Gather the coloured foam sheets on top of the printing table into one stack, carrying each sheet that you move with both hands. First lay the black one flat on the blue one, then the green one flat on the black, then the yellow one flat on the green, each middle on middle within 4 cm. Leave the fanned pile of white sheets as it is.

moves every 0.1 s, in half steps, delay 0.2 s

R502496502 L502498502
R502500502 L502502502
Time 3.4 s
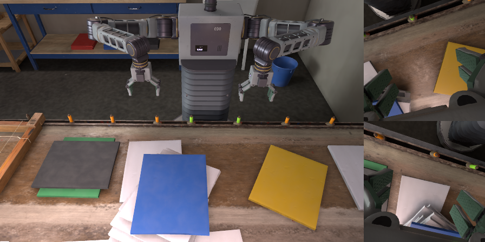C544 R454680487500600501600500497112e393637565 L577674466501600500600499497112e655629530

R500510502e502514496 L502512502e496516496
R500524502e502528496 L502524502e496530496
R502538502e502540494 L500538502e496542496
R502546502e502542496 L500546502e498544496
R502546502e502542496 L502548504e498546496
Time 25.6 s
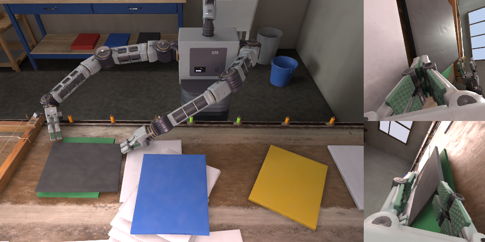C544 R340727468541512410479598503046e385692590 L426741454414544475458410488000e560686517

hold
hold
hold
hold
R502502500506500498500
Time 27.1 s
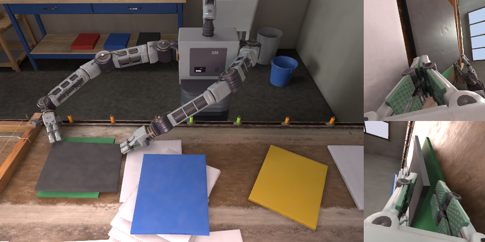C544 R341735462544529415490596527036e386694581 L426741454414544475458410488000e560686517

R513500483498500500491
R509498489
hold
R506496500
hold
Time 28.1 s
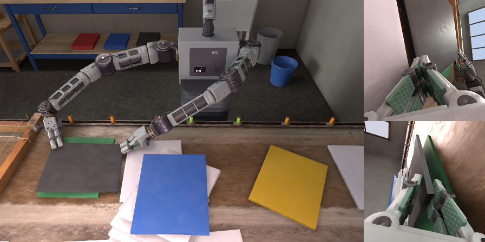C544 R345736455544528415490596526023e387696576 L426741454414544475458410488000e560686517

hold
R504496502504502498494
R502496502504502498490
R502494502504500496500
hold
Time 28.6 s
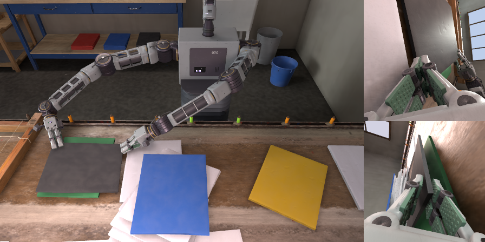C544 R345736455543528414488596525017e387696577 L426741454414544475458410488000e560686517

hold
R504496504
hold
hold
hold
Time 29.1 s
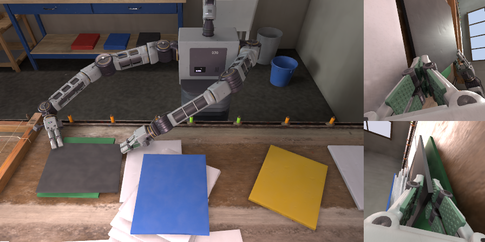C544 R345736455544527414487596524015e387696576 L426740454414544475458410487000e560686517

hold
hold
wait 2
L504494506
L511488507
L519478511500500502500
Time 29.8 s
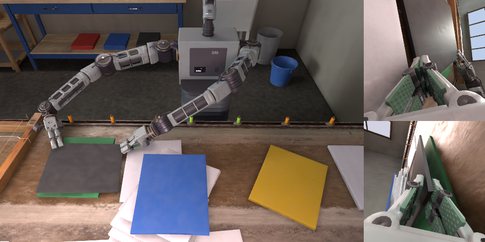C544 R345736455544527414487596524015e387696576 L426740454414544475458410487000e560686517

R504496502500498502494 L498496502500500500500
R504496502500498502493
R506498502502498500493
R506500504506500500494
hold
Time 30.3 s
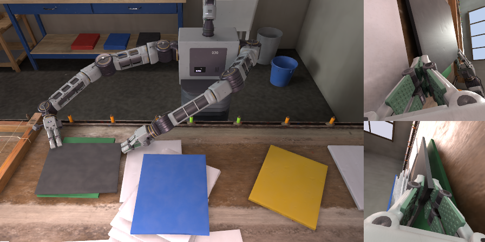C544 R344735455543525413488597522013e387696576 L427740454414545476457411487000e561685516

hold
R504500502
R502498502
R498498502
R496498502
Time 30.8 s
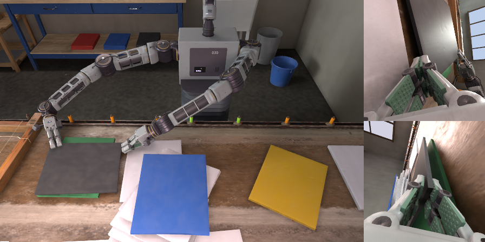C544 R343735455543525413488597522012e388697576 L427740454414545476457410488000e561685516

R494498504
R492496505
R488494505
R488492505
R490492505
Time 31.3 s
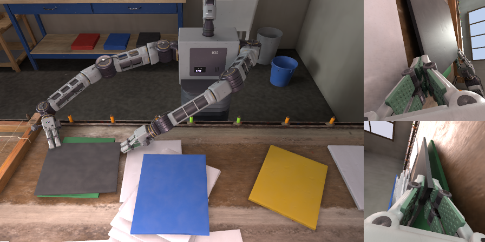C544 R342735455544525414488597522012e389697573 L426740454414544475457410487000e561685517

R492488505
R497482508504500502500
R499478512508502499500
R501474518508502497500
R503472520508502495500
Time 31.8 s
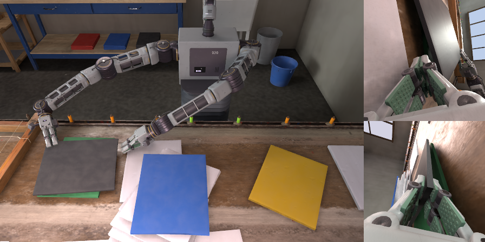C544 R339732455544525414491597524012e390698570 L427740454414544475457410487000e561685517

R507470519508500495500
R509470517508498495500
R511474515506498496500
R509480511504500496500
R506488506500500496500
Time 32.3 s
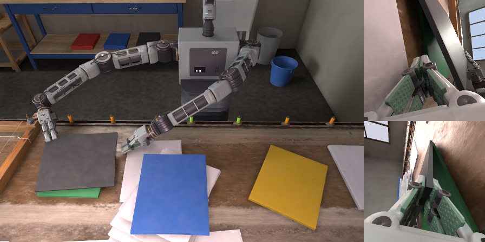C544 R339726460544529415496595530010e387693578 L426740454414544475457410488000e561685517

hold
hold
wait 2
R504492502
hold
hold
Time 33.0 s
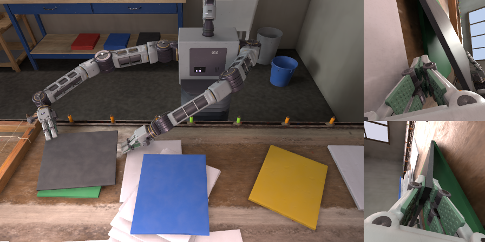C544 R340725460544529415498595531011e386693579 L426740454414544475457410487000e561685517

hold
L506492504
L510488505
L515482507
L519478511500500502507
L521474514503498508500
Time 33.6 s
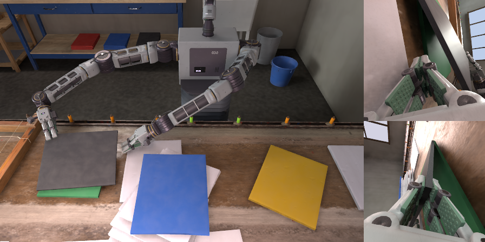C544 R340725460544529415498595531011e386693579 L427739454414544475457410488000e562684516

L524470520505494514510
L522466530508492521500
L521462537510492527515
L517464539512492531500
L509466535511492533522
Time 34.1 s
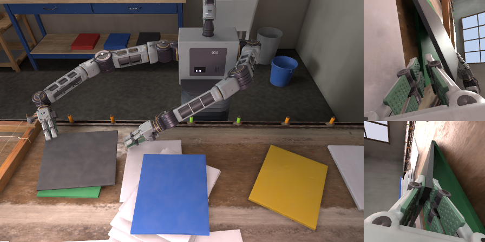C544 R340725460544529415498595531011e386693579 L432733459411537473467407483013e572679512

L500468532510494531500
L498472528510494529515
L498478522508496523500
L499484514505498518500
hold
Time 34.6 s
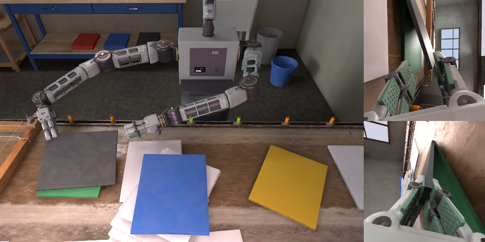C544 R340725460544529415498595531011e387693579 L434725466406517470492404473045e584694509

hold
hold
hold
L490498503500500500497
L476498500500502500493
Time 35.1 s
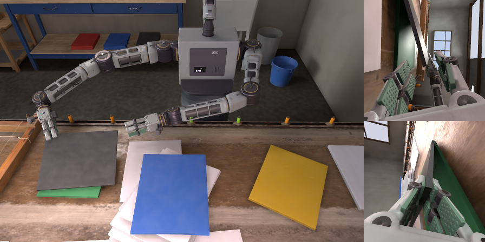C544 R340725460544529415498595531011e387693579 L433723469405508468502405469050e585702510

L462500497
L455500491500502500496
L455498491
L459500489500500500491
L469498490
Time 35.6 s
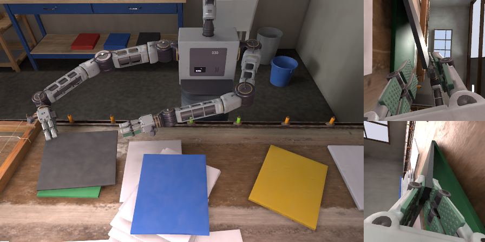C544 R340725460544529415498595531011e387693579 L426724467405508470501405469039e577705512

L482500495
L494496498
hold
hold
L504496504500500500489
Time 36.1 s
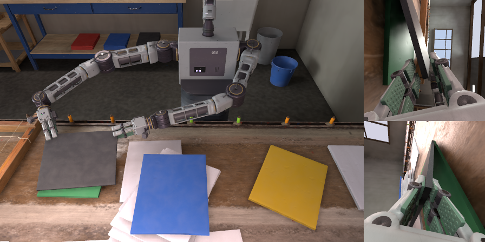C544 R340725460544529415498595531011e387693579 L418725465405508470501405469030e568708516

L502496502
hold
hold
hold
L502494504500500500490
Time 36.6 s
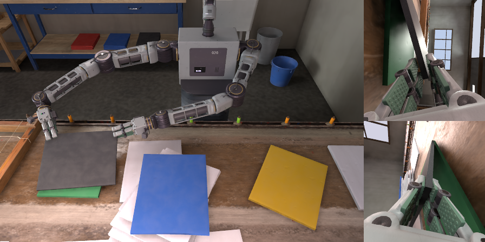C544 R340725460544529415498595531011e387693579 L418725465405509470501405469019e567707516

hold
hold
hold
R504496502500500500510 L502496502500500500495
L502496502500500500495
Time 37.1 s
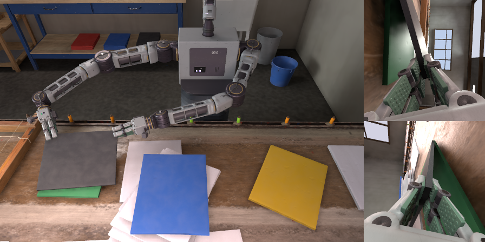C544 R340725460544529415498595531010e387693579 L418725465405509470501405469010e567707516

L502496502500500502495
R502494504
hold
R504494504500500500490 L504494502
hold
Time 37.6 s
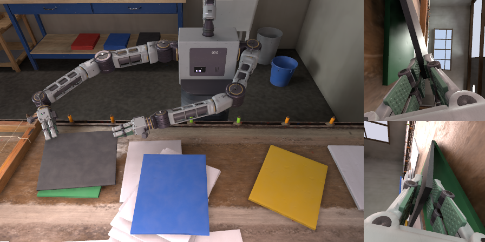C544 R340725460544529415498595531020e387693579 L418725465405508470501405469010e567708516

L502494502500498500500
hold
L502496502
R504496500500500500514
R504498496
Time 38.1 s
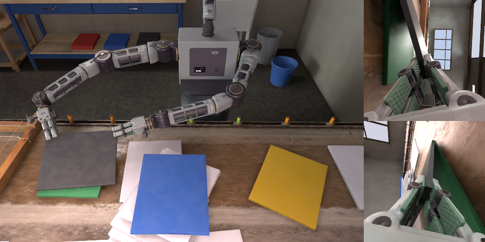C544 R340725460544529415498595531011e386693579 L418725465405508470501405469010e567707516

R505500492500500500514
R507500487500498498500
R509500487500498498492
R507500489
R504496496500500500483
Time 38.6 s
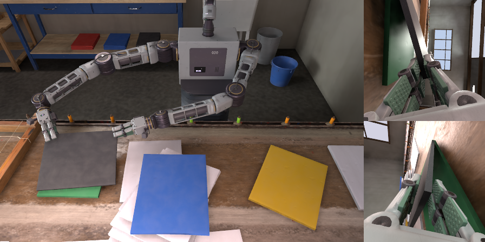C544 R340726458545528415498595531026e387693576 L418725465405509470501405469010e567707516

hold
R504492504496500498489 L502492504496500500500
R504488506490500499500 L502488506490500501500
R505478508482500497500 L503482508480500499500
R505472508472500498500 L503476510470500500500
